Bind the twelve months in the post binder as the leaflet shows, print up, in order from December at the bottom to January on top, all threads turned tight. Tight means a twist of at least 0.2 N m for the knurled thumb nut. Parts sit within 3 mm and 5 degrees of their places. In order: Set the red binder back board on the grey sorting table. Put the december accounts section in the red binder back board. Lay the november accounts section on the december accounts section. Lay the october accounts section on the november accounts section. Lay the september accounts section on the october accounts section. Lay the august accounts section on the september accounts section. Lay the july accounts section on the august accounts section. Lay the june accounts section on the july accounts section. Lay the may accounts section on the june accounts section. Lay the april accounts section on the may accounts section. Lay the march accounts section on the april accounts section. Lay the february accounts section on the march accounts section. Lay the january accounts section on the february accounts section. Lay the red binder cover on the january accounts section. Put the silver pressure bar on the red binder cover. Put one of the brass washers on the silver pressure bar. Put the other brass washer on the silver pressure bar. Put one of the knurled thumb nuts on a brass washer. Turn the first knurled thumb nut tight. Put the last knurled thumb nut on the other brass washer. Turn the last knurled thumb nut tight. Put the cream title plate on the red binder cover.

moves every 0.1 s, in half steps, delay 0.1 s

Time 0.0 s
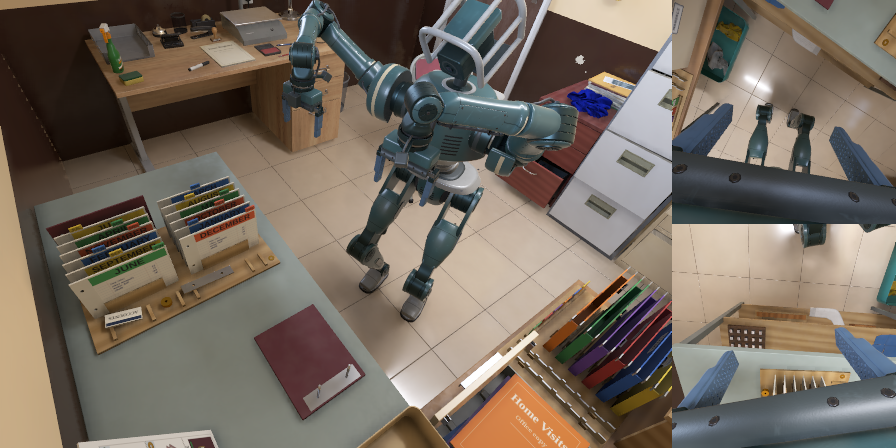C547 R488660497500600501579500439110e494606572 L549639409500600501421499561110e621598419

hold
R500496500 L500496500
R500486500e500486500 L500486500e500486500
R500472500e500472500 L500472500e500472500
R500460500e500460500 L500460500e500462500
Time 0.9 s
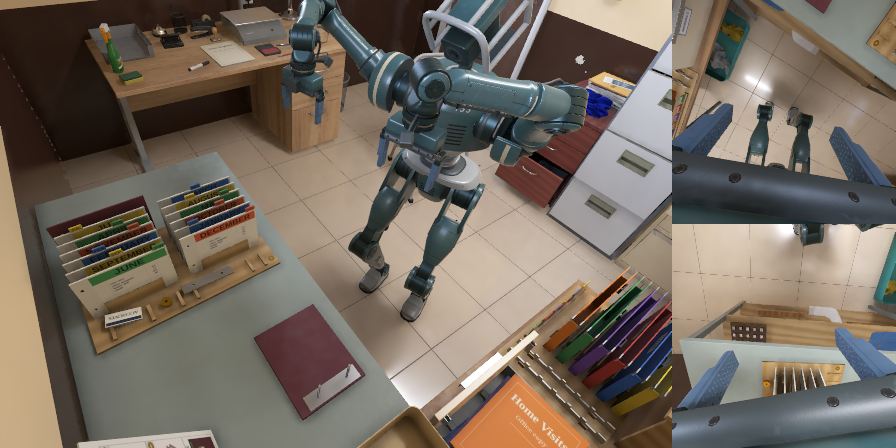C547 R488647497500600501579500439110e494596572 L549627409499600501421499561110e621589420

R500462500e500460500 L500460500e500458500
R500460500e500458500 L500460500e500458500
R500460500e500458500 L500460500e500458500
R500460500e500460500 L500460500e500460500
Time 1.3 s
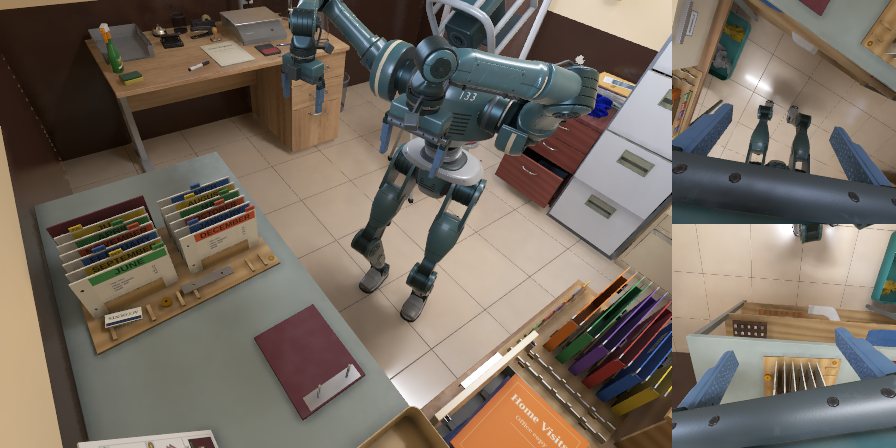C547 R488639497500600501579500439110e494587572 L549618409500600501421499561110e621579420

R500458500e500460500 L500458500e500460500
R500458500e500458500 L500458500e500458500
R500458500e500458500 L500460500e500458500
R500460500e500460500 L500462500e500460500
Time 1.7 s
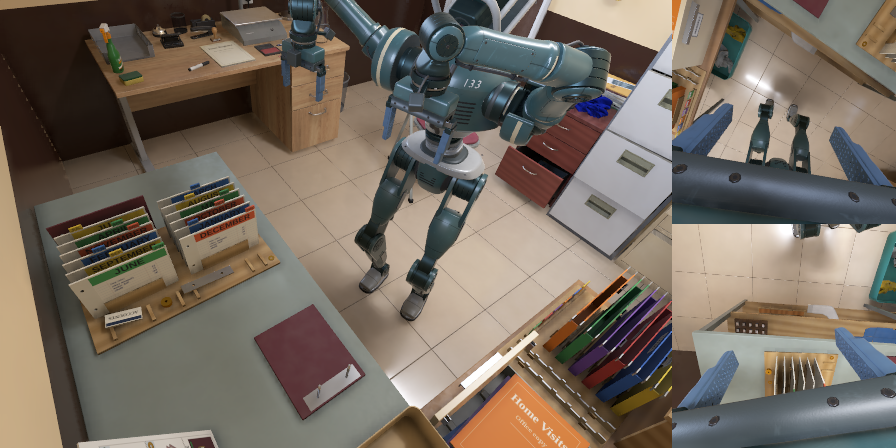C547 R488630497500600501579500439110e494578572 L549609409500600501421499561110e621571420

R500464500e498462501 L500464500e501462498
R500474500e496464501 L500474500e503464495
R500488500 L500488500e503478497
hold
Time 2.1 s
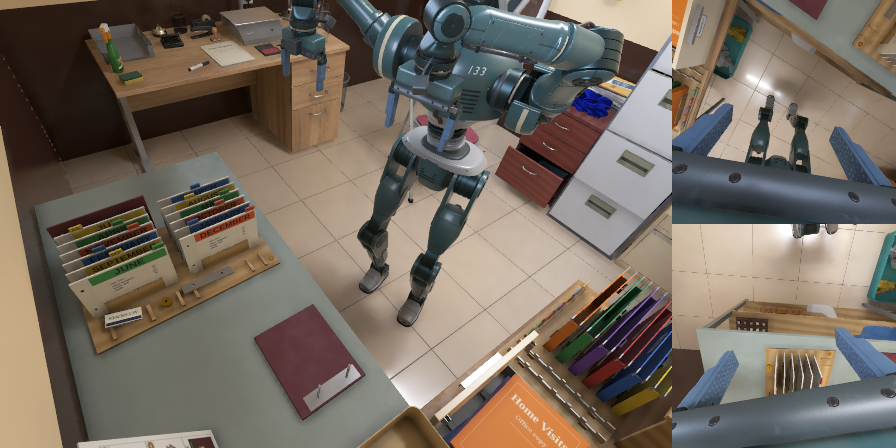C547 R488623497500600501579500439110e494570572 L549602409500600500421499561110e621562419

hold
hold
hold
hold
B501500504
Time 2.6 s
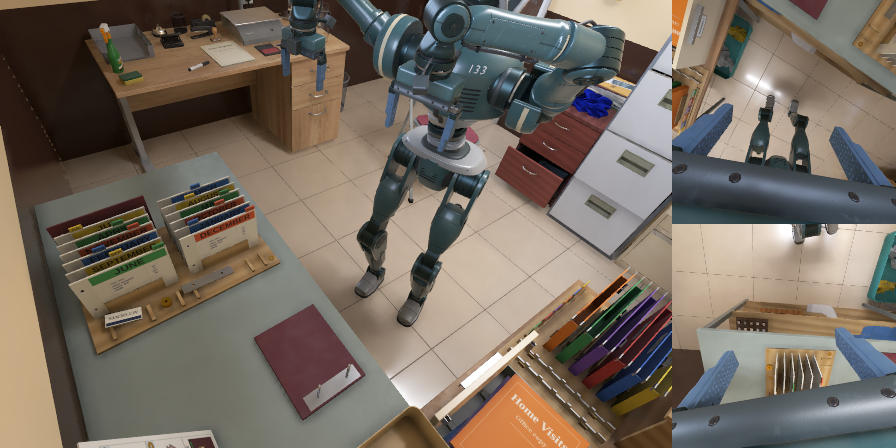C547 R488623497500600501579500439110e494569572 L549603409500600501421499561110e622562419

B503499513
B506498525
B509497536
L499500498 B512497547
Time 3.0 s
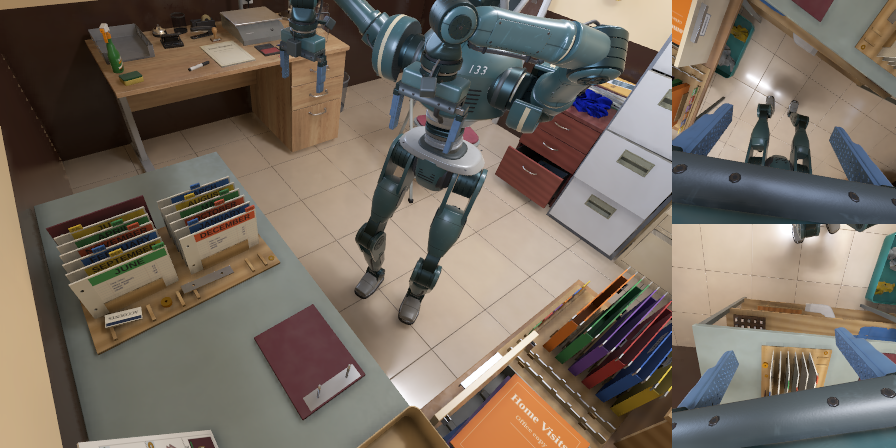C547 R488623492500600501581500442110e491569567 L552602406499600500419499558110e624562419

B515496556
B517496563
B518495570
B519495575
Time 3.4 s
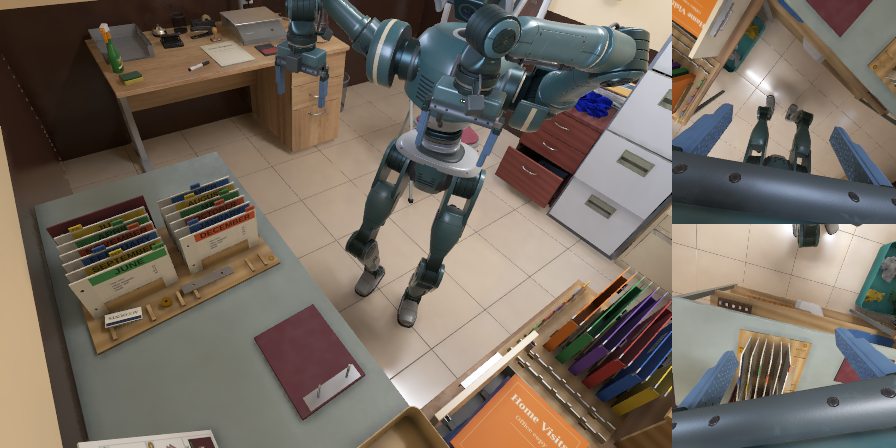C547 R489623470500600501590500456110e480569544 L566602395499600500410499544110e635562419

B520495578
B520496580
B520496580
B520495578
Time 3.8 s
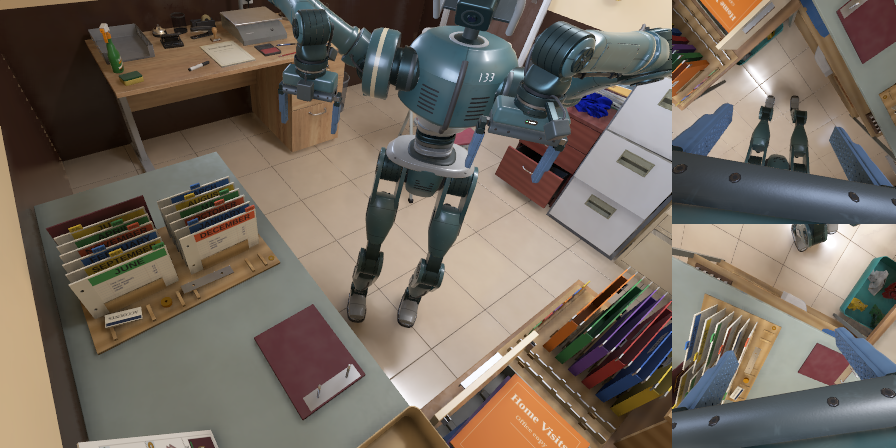C547 R497623439500600501597500477110e471569509 L588602383499600500403499523110e651562423

B519495575
B518495570
B516496563
B514496555
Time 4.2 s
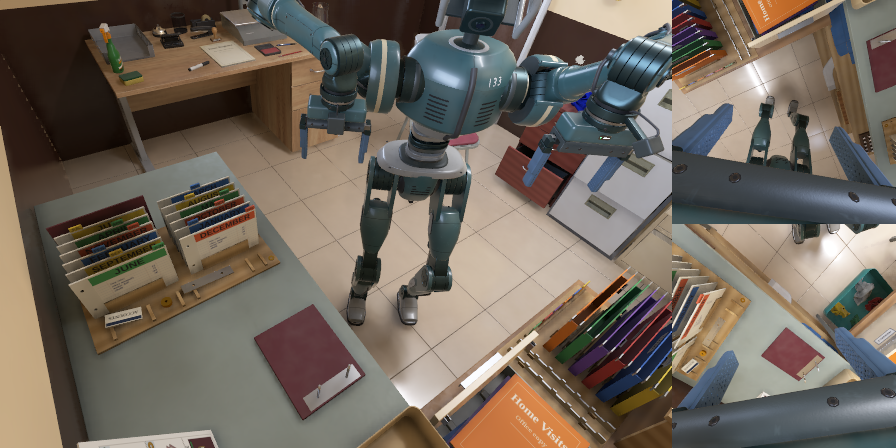C547 R511623411500600501600500500110e471569473 L613602377499600500400499500110e665562430

B512497546
B509498537
B506498526
B503499514
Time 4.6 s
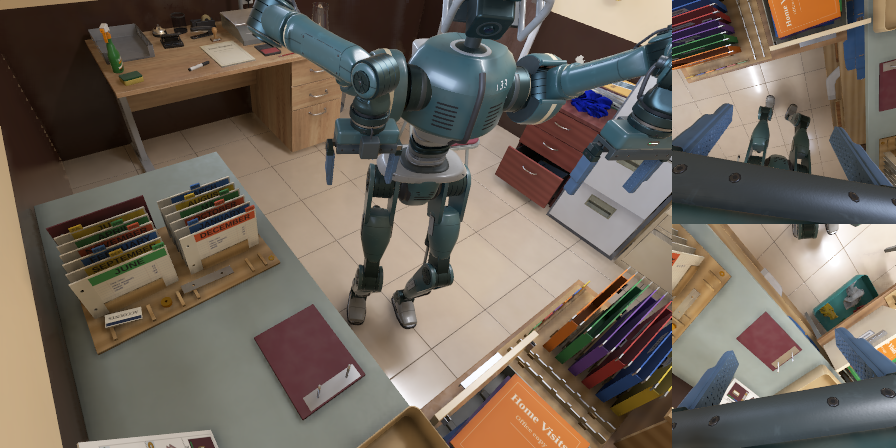C547 R524623395499600501599500514110e475569451 L629602376499600500401499486110e673562436

hold
hold
hold
hold
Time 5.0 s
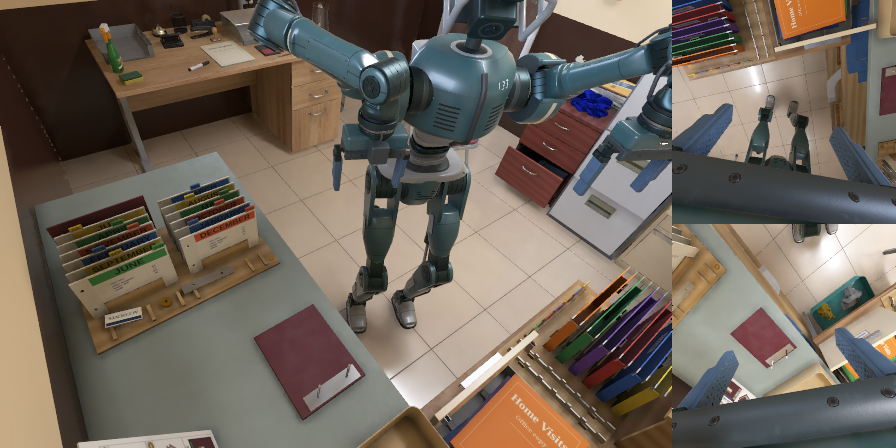C547 R526623392499600501599500516110e475569447 L632602377499600500401499484110e674562437

hold
R502500499502508487500
R506500498505518474500
R505504496508528462500
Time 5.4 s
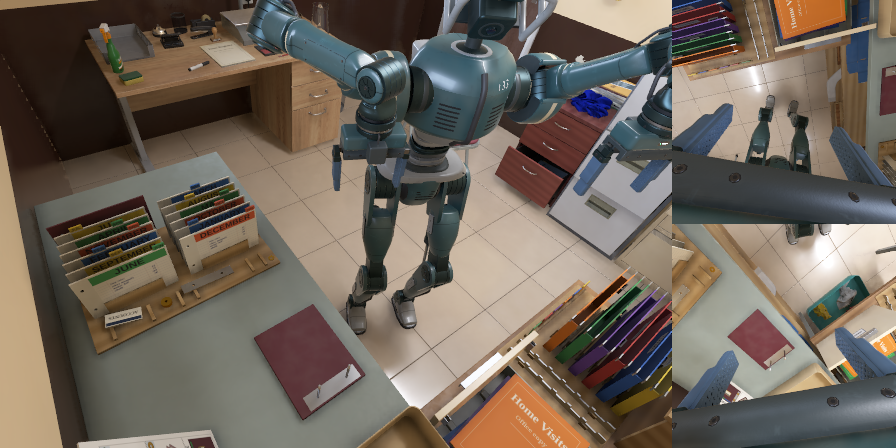C547 R527623392506600502599494512110e475571448 L632602377499600500401499484110e674562437

R507508494510534456500
R506512492514536452500
R505516488515538452500
R504524486517538451500
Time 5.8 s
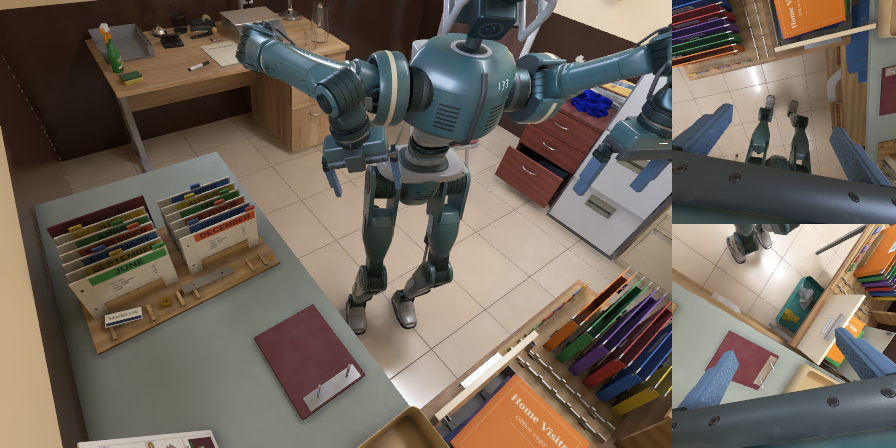C547 R528625391538592505592463486110e467583450 L632602377499600500401499484110e674562437

R501528483519538451500
R498530478522538454500
R497534474525538456500
R496542472527538457500
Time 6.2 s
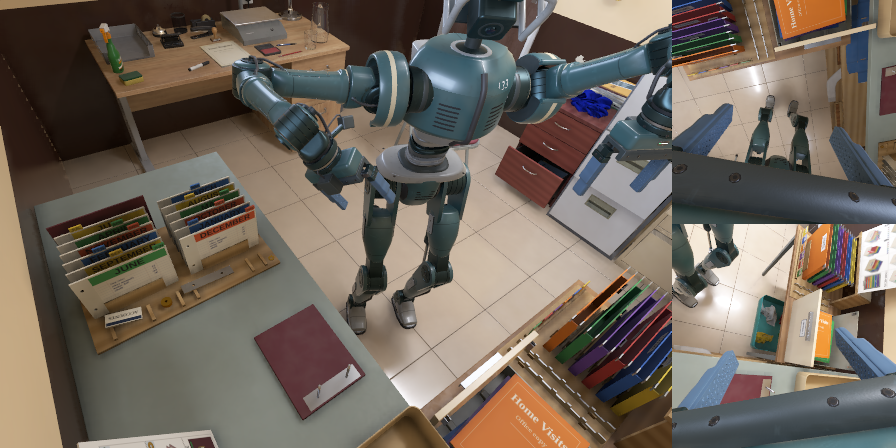C547 R528630387569573502566439455110e461602453 L632602377499600500401499484110e674562437

R493546469530538458500
R490552463531538462500
R487558460533540464500
R486562456534540467500
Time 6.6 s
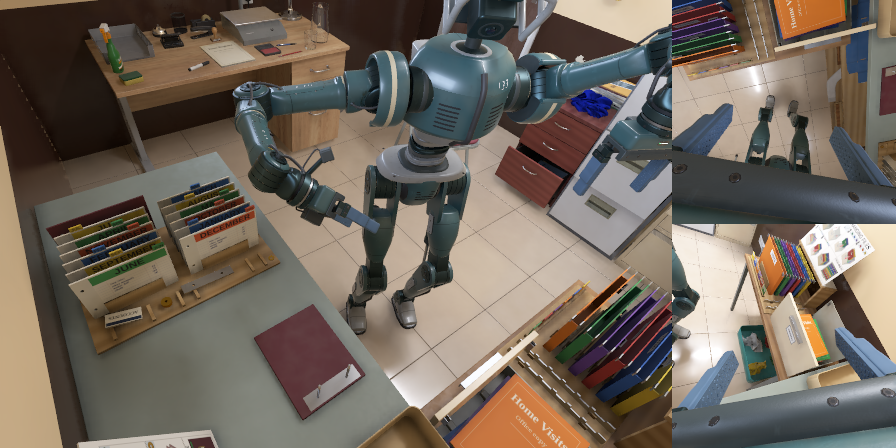C547 R527641379587549493529438427110e460619456 L632602377499600500401499484110e674562437

R484568452535540469500
R482574445536542473500
R479584440539546475500
R475592434538548479500
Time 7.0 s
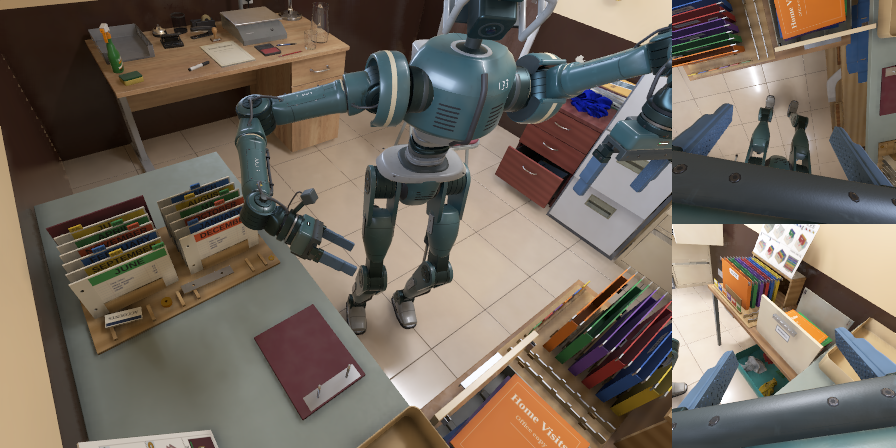C547 R523655368591533476492458409110e461627456 L632602377499600500401499484110e674562437

R475600432537548485500
R473604429537550490500
R470610425536552494500
R470608425532552501500
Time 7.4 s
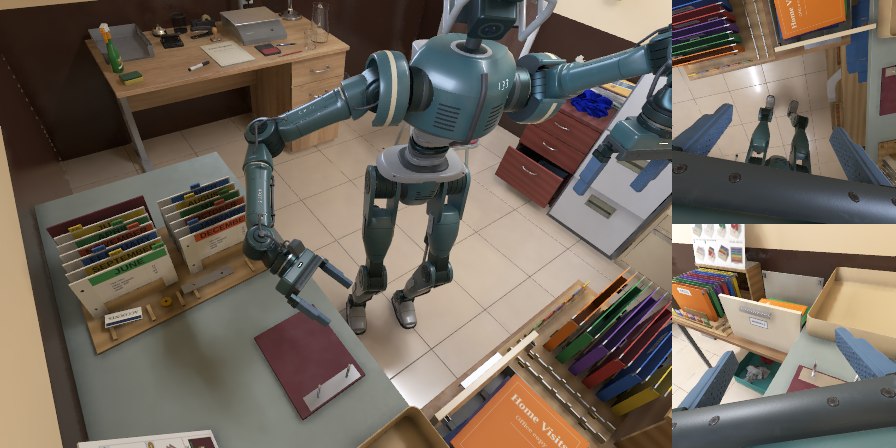C547 R518677353582533454455487412110e466640452 L632602377499600500401499484110e674562437

R472602429526550505500
R475586443519544507500
R480568458515538508500
R484550473511532509500
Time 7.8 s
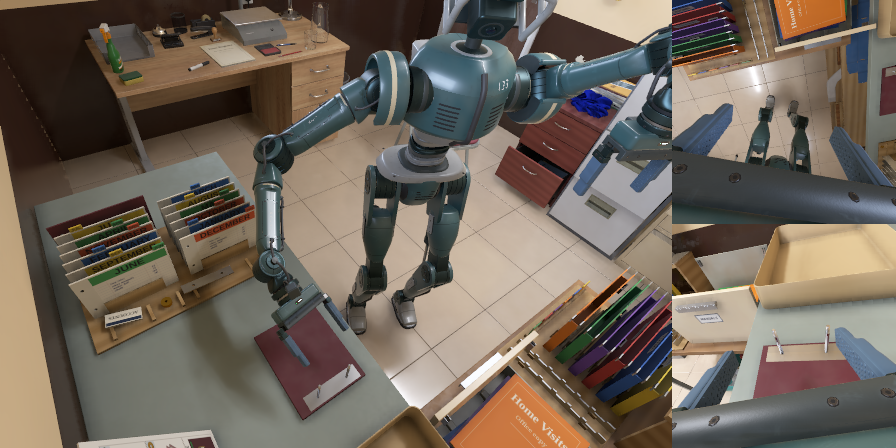C547 R512697340562545436428500430110e472648446 L632602376499600500401499484110e674562437

R489534484507524509500
R494516493
R496506499501504502500
R498500501
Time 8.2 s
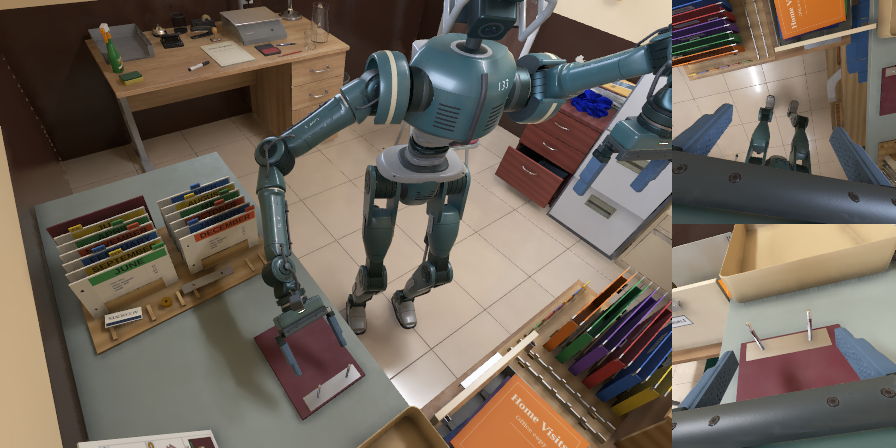C547 R511703337551550430419500441110e473648444 L632602377499600500401499484110e674562437

hold
R503502497
R517520485
R529538471502500499500
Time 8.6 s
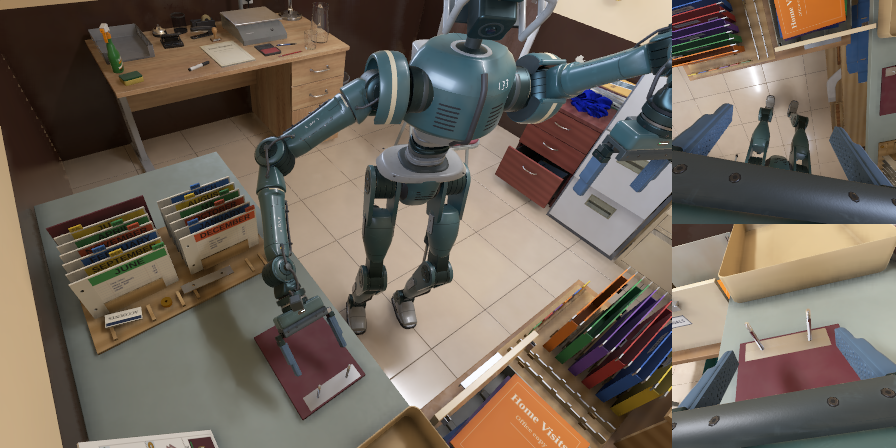C547 R511704336551550430419500441110e473648444 L632602377499600500401499484110e674562437

R533544464
R529540465
R527534471
R520526476
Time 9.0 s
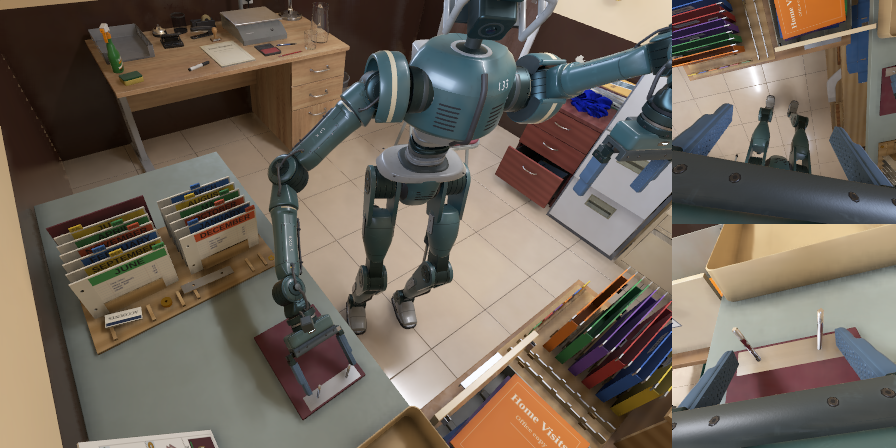C547 R518713329551550430419501441110e482656437 L632602376499600500401499484110e674562437

R515522479
R512516484
R506508490
hold
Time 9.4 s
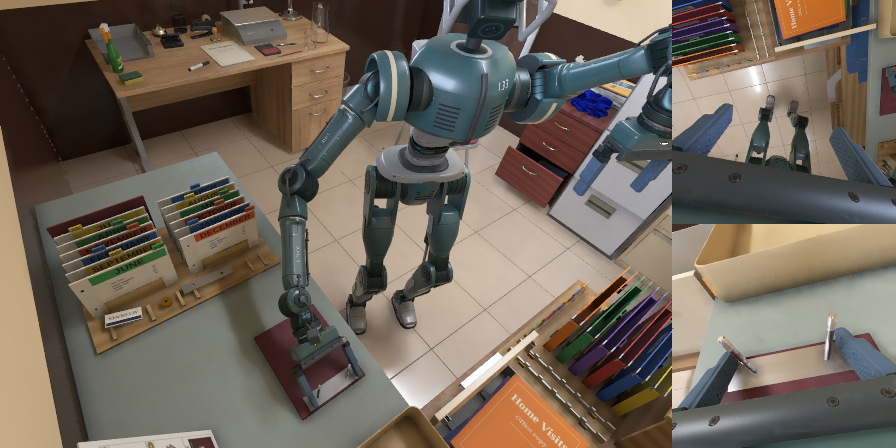C547 R521717324551550430419500441110e489659432 L632602376499600500401499484110e674562437

hold
R500500500500500500460
R500500500500500500460
R500500500500500500460
R500500500500500500460
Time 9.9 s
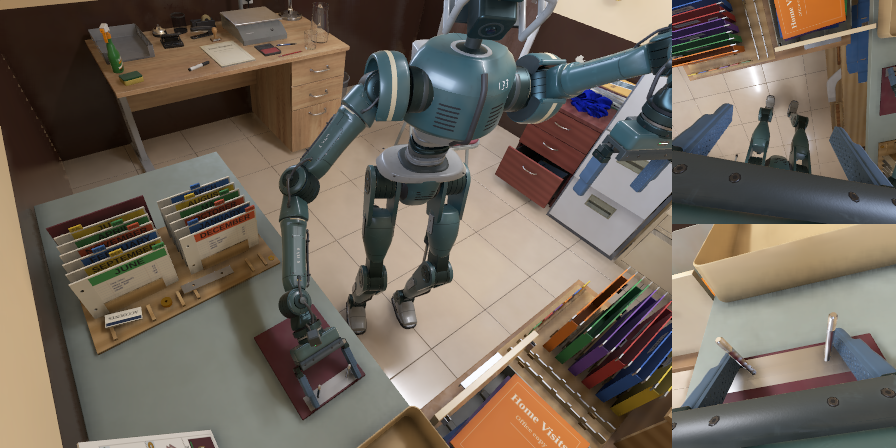C547 R521717324551550430419500441100e490660432 L632602377499600500401499484110e674562437

R500500500500500500460
R502500501500500500490
R502500501500500500490
R502500501500500500490
hold
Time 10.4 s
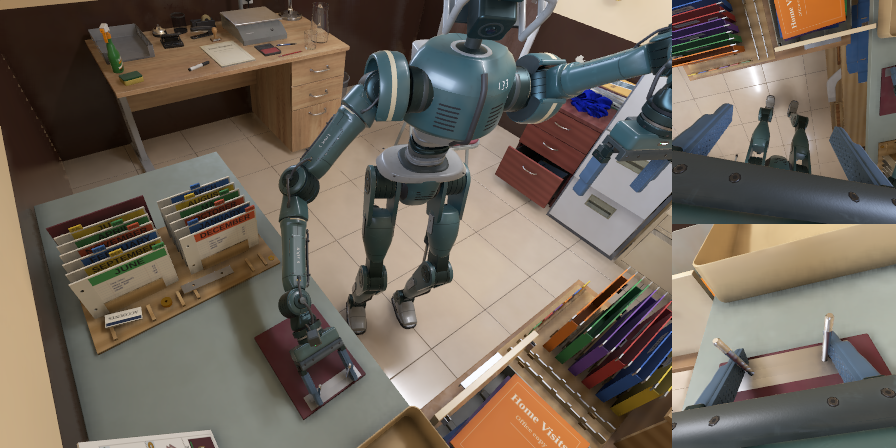C547 R521717324551550430419500441086e490660432 L632602376499600500401499484110e674562437

hold
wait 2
R500488500
R500474500
R499446496
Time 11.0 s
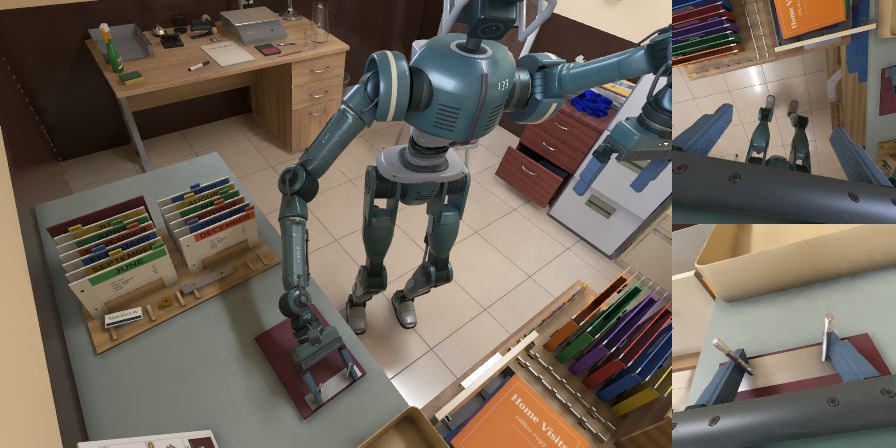C547 R521716325551550430419500441086e489659432 L632602376499600500401499484110e674562437

R495430497501502502500
R475430499498518499500
R449442504496534493500
R414458512495546489500
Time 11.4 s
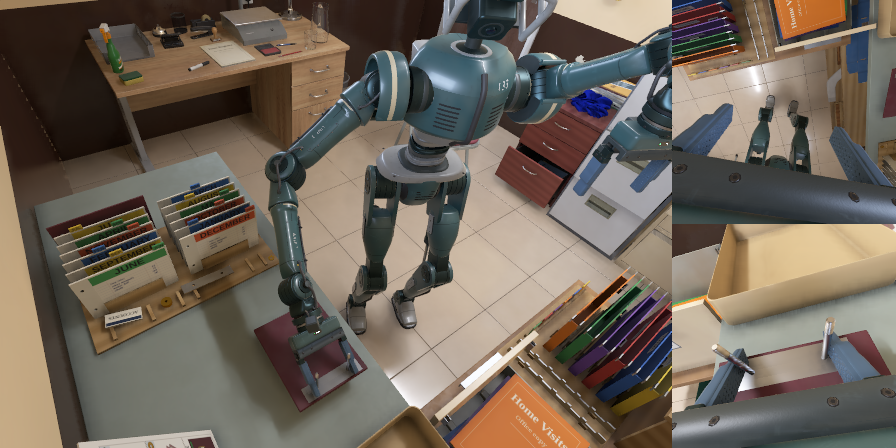C547 R518703324545548425414501449086e481652434 L632602376499600500401499484110e674562437

R384466516494554487500
R367470523496556487500
R359476532499558488500
R358480536501560489500
